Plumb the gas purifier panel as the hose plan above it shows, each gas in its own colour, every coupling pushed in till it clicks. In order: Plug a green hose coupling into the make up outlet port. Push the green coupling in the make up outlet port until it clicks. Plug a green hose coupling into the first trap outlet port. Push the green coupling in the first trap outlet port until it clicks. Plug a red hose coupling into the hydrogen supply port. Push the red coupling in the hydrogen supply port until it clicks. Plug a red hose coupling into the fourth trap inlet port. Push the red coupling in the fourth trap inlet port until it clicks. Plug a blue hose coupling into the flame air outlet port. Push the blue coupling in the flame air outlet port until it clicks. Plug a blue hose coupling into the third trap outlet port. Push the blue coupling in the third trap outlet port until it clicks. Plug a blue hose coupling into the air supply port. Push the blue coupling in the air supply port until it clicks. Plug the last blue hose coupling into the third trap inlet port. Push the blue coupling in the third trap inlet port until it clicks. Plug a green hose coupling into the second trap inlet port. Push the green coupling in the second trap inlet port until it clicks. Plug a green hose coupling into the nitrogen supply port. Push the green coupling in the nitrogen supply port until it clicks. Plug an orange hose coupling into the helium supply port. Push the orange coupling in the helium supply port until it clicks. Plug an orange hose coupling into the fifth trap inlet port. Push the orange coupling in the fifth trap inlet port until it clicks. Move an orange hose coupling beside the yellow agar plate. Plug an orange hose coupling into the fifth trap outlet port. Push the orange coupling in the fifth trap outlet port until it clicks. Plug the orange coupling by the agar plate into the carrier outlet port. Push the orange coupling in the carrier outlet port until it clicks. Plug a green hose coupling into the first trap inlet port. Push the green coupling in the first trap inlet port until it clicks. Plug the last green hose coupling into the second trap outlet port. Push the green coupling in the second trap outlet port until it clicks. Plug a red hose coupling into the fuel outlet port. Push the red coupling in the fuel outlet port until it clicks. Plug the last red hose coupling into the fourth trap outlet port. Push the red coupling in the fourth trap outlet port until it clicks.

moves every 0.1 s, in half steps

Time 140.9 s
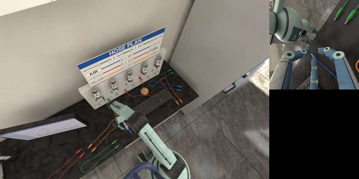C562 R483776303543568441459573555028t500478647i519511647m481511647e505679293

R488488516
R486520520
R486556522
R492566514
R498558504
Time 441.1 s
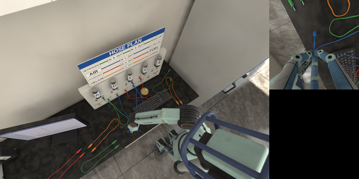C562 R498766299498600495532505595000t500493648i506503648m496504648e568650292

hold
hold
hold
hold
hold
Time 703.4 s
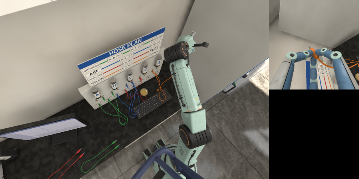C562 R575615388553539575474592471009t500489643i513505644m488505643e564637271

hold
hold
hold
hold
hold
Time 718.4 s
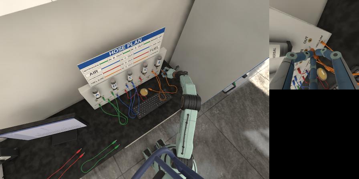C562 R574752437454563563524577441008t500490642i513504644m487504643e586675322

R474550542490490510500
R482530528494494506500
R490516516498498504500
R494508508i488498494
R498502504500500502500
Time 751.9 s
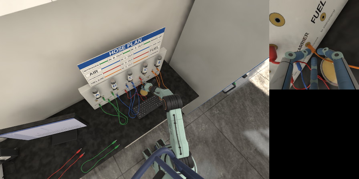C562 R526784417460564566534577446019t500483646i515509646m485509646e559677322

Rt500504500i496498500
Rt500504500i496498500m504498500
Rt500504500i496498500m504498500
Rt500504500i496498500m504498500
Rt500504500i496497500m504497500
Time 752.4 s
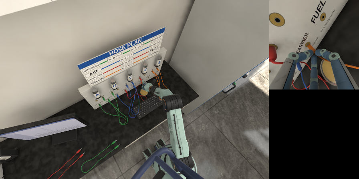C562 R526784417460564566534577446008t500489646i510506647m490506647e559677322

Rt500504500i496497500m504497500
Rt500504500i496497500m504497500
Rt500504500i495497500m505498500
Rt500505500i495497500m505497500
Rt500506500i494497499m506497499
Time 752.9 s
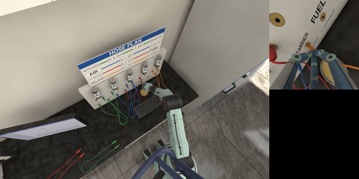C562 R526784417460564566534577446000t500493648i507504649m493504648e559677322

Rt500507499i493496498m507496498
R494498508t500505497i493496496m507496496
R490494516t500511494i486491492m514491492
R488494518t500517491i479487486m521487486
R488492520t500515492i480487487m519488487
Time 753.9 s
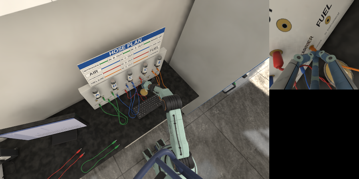C562 R524782420460565565534576445000t500498646i506509650m493509650e558678322

hold
Rt500505498
hold
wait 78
R496502506i487488492m514488492
R504500494t500499499i492491494m509491494
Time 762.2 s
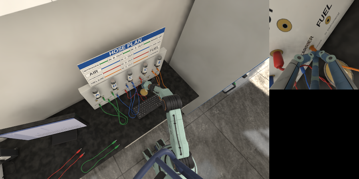C562 R524782420460565565534576445000t500498646i506509650m493508650e558677322

R512492482t500489500i503498496m497498496
R518484474t500482500i512503497m488503497
R518478472t500484500i513505498m488505498
R514476476t500489500
R512472480i505503500
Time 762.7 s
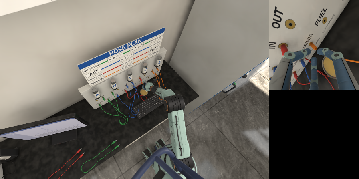C562 R528777414460564566534577446024t500479647i517510647m483510646e560671318

R510468484
R506480490
R504494496
hold
hold
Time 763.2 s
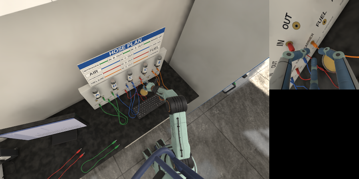C562 R530773412460564566534577446027t500478646i519511647m481511647e561667315

R510496488494508500500
R520492472488516500500
R518494454482522498500
R512502440478524498500
R504506430474526498500
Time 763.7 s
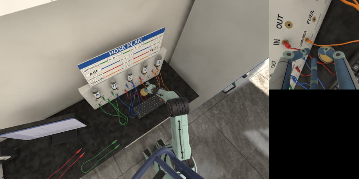C562 R534772402469572563524570432028t500478646i519511647m481511647e560660309

R498508424474526496500
R490508416474526494500
R480508408474526494500
R470506404476524494500
R464506402478520494500
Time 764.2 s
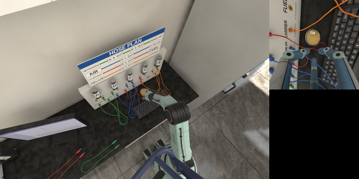C562 R532774382485584551509553416028t500478646i519511647m481511647e555652297

R460506402480516492500
R456506404484512490500
R452504404486510490500
R450502408486510490500
R446502410488508490500
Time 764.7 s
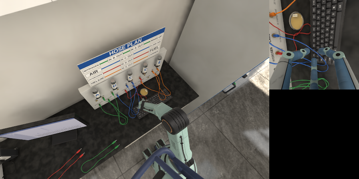C562 R519775353499592538500538408028t500478646i519511647m481511647e548647286

R444502410490506490500
R442500414492506490500
R438500416492506490500
R434500418496504490500
R434502420498506490500
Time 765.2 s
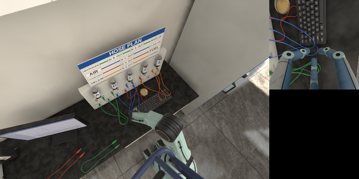C562 R505775332509594532498533405028t500478646i519511647m481511647e539647278

R432502420500506490500
R428502424502506490500
R428504426504508490500
R426504428506510490500
R424504428508514492500
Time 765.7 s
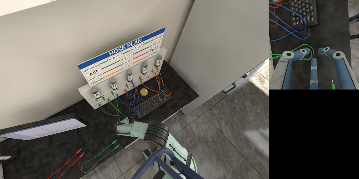C562 R484775309522591534494536407028t500478646i519511647m481511647e525652271

R422506430512516494500
R422510432514518494500
R424512432516520494500
R424514432518524496500
R426516432520526498500
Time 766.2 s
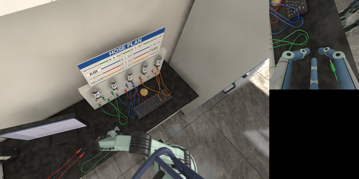C562 R463777290534584541480550416028t500478646i519511647m481511647e506666261

R434520436520528500500
R442520442522530500500
R454520448522530500500
R462520452522530500500
R470522456520530500500
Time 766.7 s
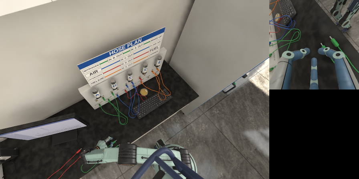C562 R449782274547575546459565436028t500478646i519511647m481511647e491687250

R478524458520528500500
R484528464520526500500
R490532472518522500500
R498530480512516498500
R506524490506510496500
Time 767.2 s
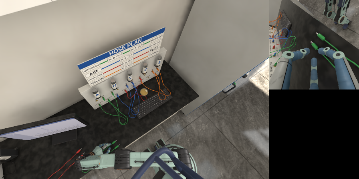C562 R445789265559567546447574459028t500478646i519511647m481511647e484706244

R506514498504504496500
R504506500502502498500
hold
hold
hold
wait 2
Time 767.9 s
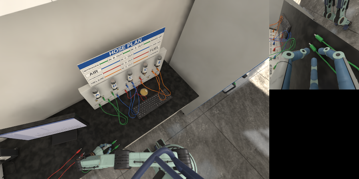C562 R446791265561565545448576461028t500478646i519511647m481511647e484709243

R512508518
R526518534
R530520538
R526520536
R516520522
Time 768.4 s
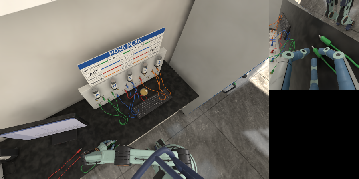C562 R453796273561565545448576461028t500478646i519511647m481511647e484705248

R506520508
R500518500
R500516500t500503500i497498500m502499500
R500512500t500503499i496499499m504498499
R502510500t500506498i492498497m509497497
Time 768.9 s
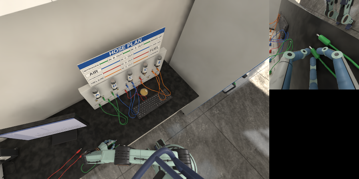C562 R453799273561565545448576461020t500480646i517506645m483506645e484707249

R502510498t500509496i488497495m513496495
R502508498t500509496i489497495m512497494
R502506500i490498496
R502506500t500504499m510499496
R502508500
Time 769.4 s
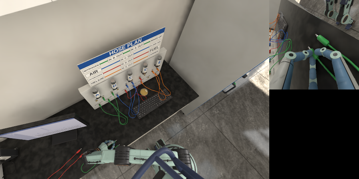C562 R453801273561565545448576461010t500487643i513502643m487502643e484708249

R500508500i490500497
Rm510500496
hold
R502500502i490501497m510501496
R502492502
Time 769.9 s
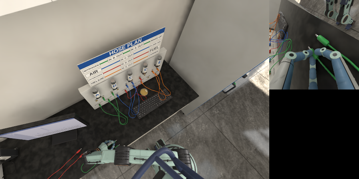C562 R453800273561565545448576461010t500488643i513503644m487503644e484708249

R502480500
R500466500t500502499i490498495m511498495
R500460500i489498494
R500462500
R500476500t500501500
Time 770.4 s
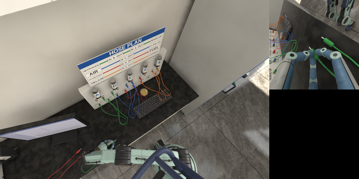C562 R453791273561565545448576461009t500489643i513504644m487504644e485701249

R498488500i489498495
hold
Rm512498495
R502500500
hold
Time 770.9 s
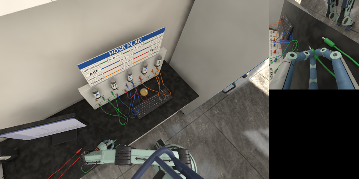C562 R453791273561565545448576461009t500489643i513504644m487504644e486700249

R500500500
R498496500500498500500t500501499i487497494m513498494
R498478504500492498500t500502499i486497493m514497493
R498456510498484498500
R494446518498474496500t500502499
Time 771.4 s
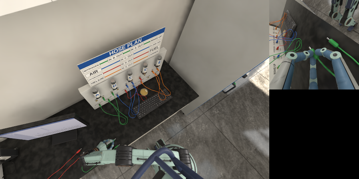C562 R453784275557565550452576456009t500489643i513504644m487504644e487696249

R488446528498466496500m515497493
R484452538498462496500
R482456546498462494500
R480460554498462494500i485497492
R478462560500462494500
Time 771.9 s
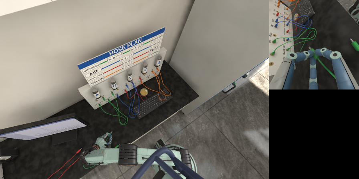C562 R447772288540564566475577441009t500489643i513504644m487503644e493683250

R476466564500462494500
R474470568500462494500m515498492
R474472572500462496500t500501499
R472474576500462496500
R470478578502462496500
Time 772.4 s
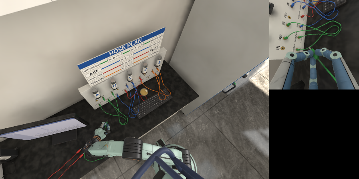C562 R439764308517562576501578437009t500489643i513504644m488503644e498675257

R470480580502460496500
R470482578502460496500t500501500
R470484578502462496500
R468490576502462496500
R468494574502462496500i485498492
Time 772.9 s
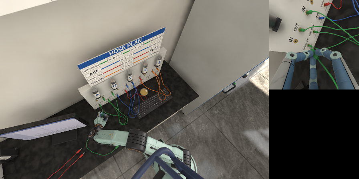C562 R430760329492560579527578443009t500489643i513504644m487503644e504670266

R470496574502460496500
R470500572502462496500
R470504568502468498500
R470508562502474498500
R476508544502482500500m516499492
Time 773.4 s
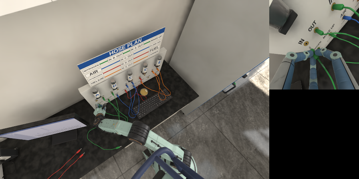C562 R422760347471560575545577456009t500489643i512504644m487503644e506672276

R484508528502490502500
R490506516
R496502508i484498492
R498502504
Rm516498492
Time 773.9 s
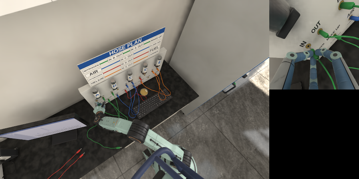C562 R420761350469559575546578457009t500489643i512504644m488504644e506674279

hold
hold
hold
R496500504496496498500t500502499i481496490m519497490
R494500508494494496500t500503499i481496489m519496489
R494500508496496496500m520496489
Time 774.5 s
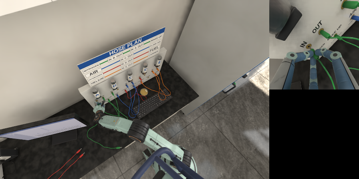C562 R419761351468561572548576457008t500490643i512504644m488504644e506675280

R496500506498498498500
R496500504
R498498504i480496489
hold
R500500502
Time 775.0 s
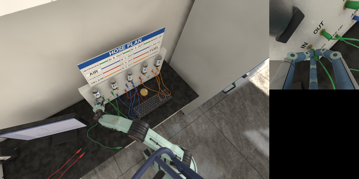C562 R418761352468562572549576457008t500490643i512504644m488504644e506675280

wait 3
Rt500502499
Rm521497488
R498500502
R496500504
R496500508t500501499i480496488
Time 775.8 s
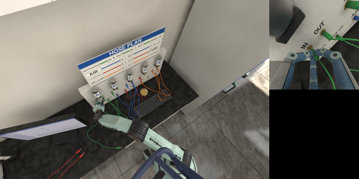C562 R418761353468562572549576457008t500490643i512504644m488504644e506676281

R494502510
R494502512i480496489m520497489
R494502512
R494504510
hold
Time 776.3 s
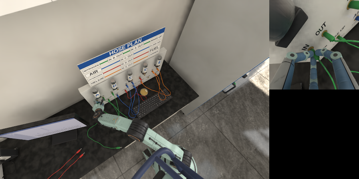C562 R417762354468562572549576456008t500490642i512505643m488505644e505677281

hold
R498502506t500500501
hold
hold
R500502502i487496493m513496493
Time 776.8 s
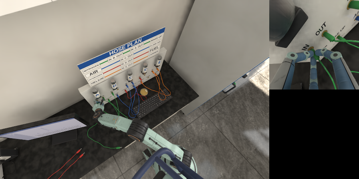C562 R417761354468562572549576457008t500490643i512505643m488505644e505677281

R502502498i496499498m504499498
R504502496t500499500i501501500m499501500
R506502492t500498499
R512498478i500501500
R518492466
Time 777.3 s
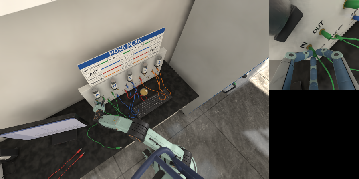C562 R419761351468562572549576457012t500488642i514506644m486505644e506675280

R514492474t500499501m500501500
Rt500496502i501502501m498502501
Rt500494503i502503502m497503502
Rt500498503i500502503m501502502
hold
